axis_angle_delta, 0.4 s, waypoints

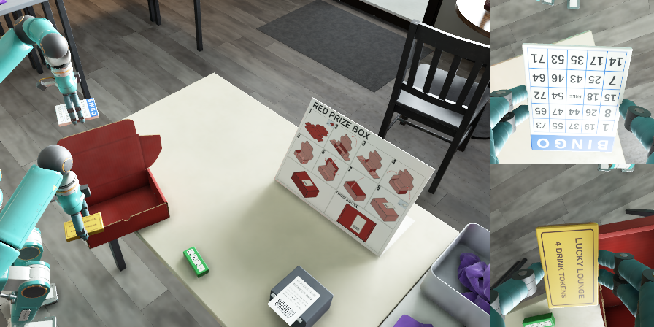R 404 -335 962, 2 -1 -100, 0 100 -1, 52, tips 0 -37 145, 12 32 146, -12 32 146. L 436 120 987, 0 1 -100, -3 100 1, 94, tips 0 58 146, 12 -53 147, -12 -52 147. Base. Camera 545 -1131 1913, 25 65 -72, 94 -35 2

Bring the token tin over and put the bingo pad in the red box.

right position: 0.1 -0.1 0.0; gripper: 3.7; thumb: 0.0 3.0 -0.9; index: 0.0 -2.4 -0.7; middle: 0.0 -2.4 -0.7
left position: 0.1 0.0 0.1; rotation: 0.73 0.68 0.00 0.1; gripper: 7.9; thumb: 0.0 -3.3 -0.2; index: 0.0 2.6 -0.1; middle: 0.0 2.7 -0.2
base: 1.7 -7.0 5.2
